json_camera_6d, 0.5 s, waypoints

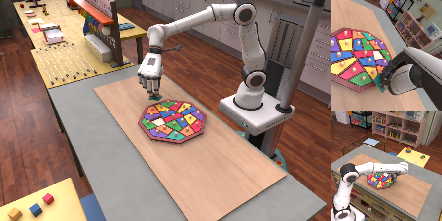R -51 -92 1295, 2 79 61, -29 59 -76, 2, tips 22 54 177, 34 76 178, 9 77 178, -14 58 87, -31 57 78. Base. Camera 797, -1 -80 -60
{"arm": {"position": [-0.051, -0.092, 1.295], "rotation": [0.957, 0.161, -0.240, -0.289, 0.585, -0.758], "gripper": 0.002, "thumb": [0.022, 0.054, 0.177], "index": [0.034, 0.076, 0.178], "middle": [0.009, 0.077, 0.178], "ring": [-0.014, 0.058, 0.087], "little": [-0.031, 0.057, 0.078]}, "base": [0.000, 0.000, 0.000]}

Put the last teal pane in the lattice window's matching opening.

{"arm": {"position": [-0.036, -0.014, 1.195], "rotation": [0.760, 0.386, -0.523, -0.650, 0.466, -0.601], "gripper": 0.000, "thumb": [0.022, 0.058, 0.176], "index": [0.034, 0.074, 0.177], "middle": [0.009, 0.075, 0.177], "ring": [-0.014, 0.058, 0.086], "little": [-0.030, 0.057, 0.078]}, "base": [0.000, 0.000, 0.000]}
